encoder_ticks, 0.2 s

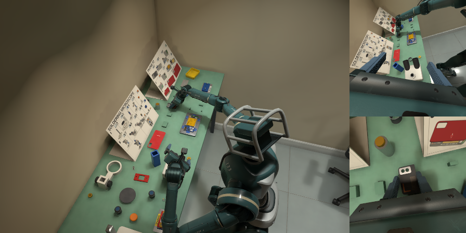R joints 66 51 -62 33 -90 52 -28, 628 -574 26, 54 3 -84, 3 -100 -2, 45. L joints 66 36 -22 124 -80 86 -34, 366 61 372, 17 -84 -52, -85 15 -51, 110. Torso joints 330. Base. Camera 131 756 1451, 23 -63 -74, -95 -31 -3
2794,2628,1344,2426,1029,2643,1728,45,2794,2455,1793,3459,1140,3022,1657,110,330,0,0,2048

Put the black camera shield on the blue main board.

2801,2637,1341,2443,1024,2651,1741,38,2793,2456,1793,3460,1140,3022,1657,110,330,0,0,2048
